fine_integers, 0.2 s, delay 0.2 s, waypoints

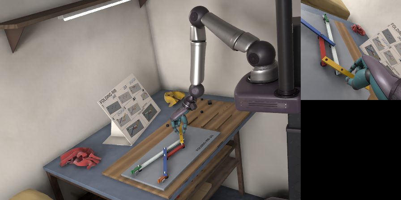R 479 39 825, 0 -1 -100, 90 45 0, 6, tips 15 31 124, 16 59 125, 6 44 72, -10 40 64, -21 39 57. Base. Camera -252 1378 1661, 50 -77 -38, -86 -47 -18
47905,3943,82542,16503,26634,-148,595,1499,3081,12399,1565,5948,12513,620,4404,7174,-975,4000,6387,-2132,3932,5732,0,0,0

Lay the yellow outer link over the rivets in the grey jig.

47918,3932,81364,16494,26624,-146,253,1569,3265,12414,1569,5807,12467,616,4388,7145,-980,4010,6385,-2112,3930,5713,23,-48,-1
